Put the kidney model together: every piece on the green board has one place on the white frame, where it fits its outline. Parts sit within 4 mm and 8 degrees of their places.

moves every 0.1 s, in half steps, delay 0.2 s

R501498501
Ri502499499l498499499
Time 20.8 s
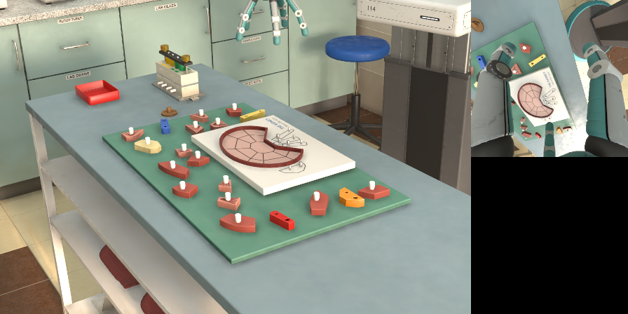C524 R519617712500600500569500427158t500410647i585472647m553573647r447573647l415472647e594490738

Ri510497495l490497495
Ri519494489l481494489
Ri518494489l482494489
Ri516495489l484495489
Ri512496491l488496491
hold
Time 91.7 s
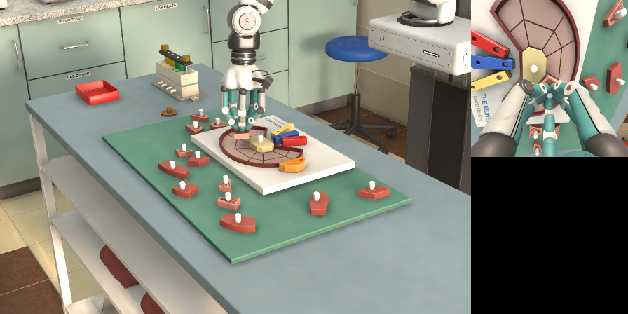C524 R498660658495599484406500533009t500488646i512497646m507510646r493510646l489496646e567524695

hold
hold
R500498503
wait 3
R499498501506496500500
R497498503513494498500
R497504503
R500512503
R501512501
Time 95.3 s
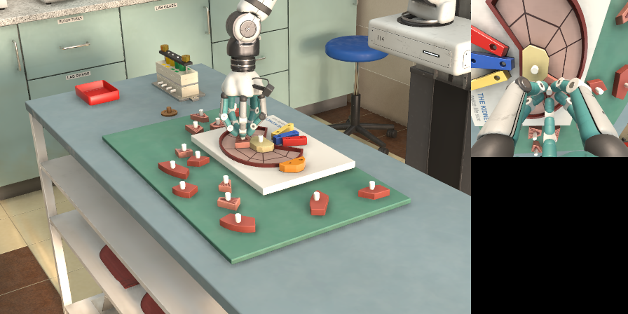C524 R499663658496599489405499530019t500483646i516495646m510514646r489515646l483494646e565527693

R473480533503516497500
R451492553503530494500
R434498573504542493500
R423500587506548494500i501500500
R417498593507550496500t500499500
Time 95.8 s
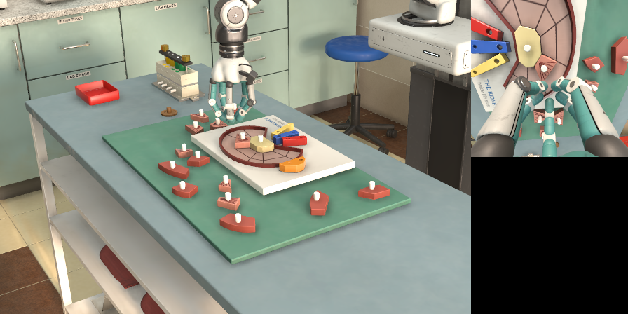C524 R491657667497600492412501547021t500482646i517494646m511515646r489515646l482494646e565525696

R423504587507548496500
R433512577507544496500
R451522556506532497500
R469530534503520500500
R486528517503510503500
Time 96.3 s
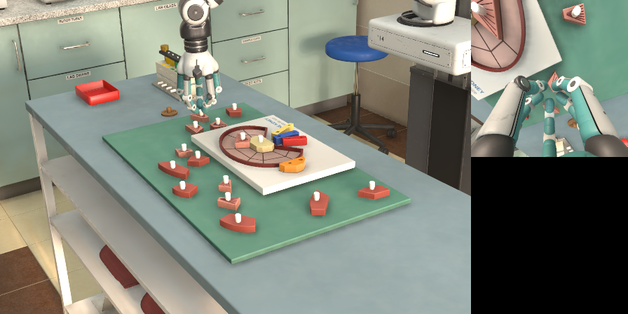C524 R470659689500600498440502580022t500481646i518494646m511515646r489515646l482494646e553536705

R497520506
R503510500
R503504500500500500500
hold
hold
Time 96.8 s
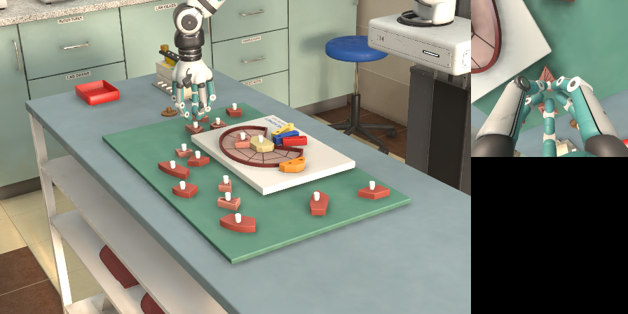C524 R467665693500600500446500584022t500481646i518494646m511515646r489515646l482494646e548542706

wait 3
R503498500
hold
hold
R504504499
R503512497m499499500l501501500
R503518497t500504500i496501500m497497500r502497500l504502500
R503520500
R501518501m497496500l505501500
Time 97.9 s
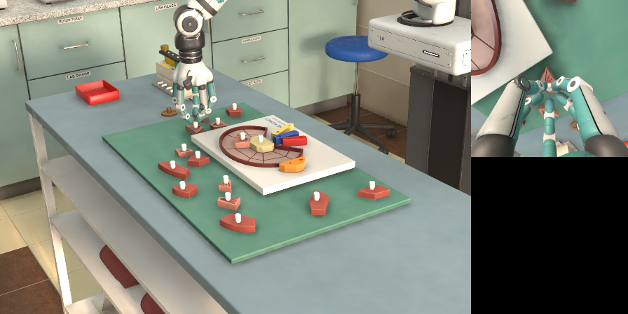C524 R467667692500600500446500584022t500481646i518494646m511515646r489515646l482494646e548543705

R501512501t500504501i496502500m497496500r503497500l505501500
R501506501i496502501r502497501
R501502501t500500499i499501500m499498499r501499500l502501499
Rt500502497i495501496m497495496r503496496l506502496
R503500500t500503497i494502495m496494495r504495495l507503495
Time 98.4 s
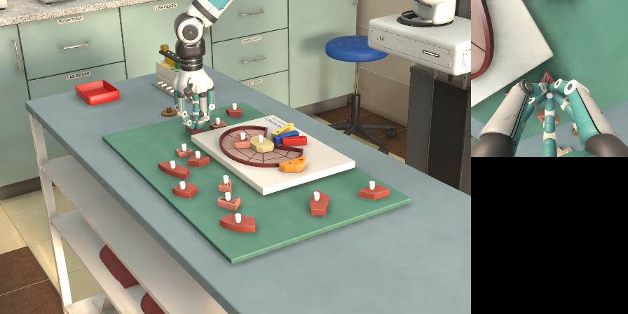C524 R467671692500600500446500584011t500487647i513496647m508511647r492512647l488496647e546545705

hold
Rt500502499i496501498m497496497r502498498l505502497
R501496501t500501500i498501499m497497499r501499500l504502498
R501482501
R501466501m497497498r501498499
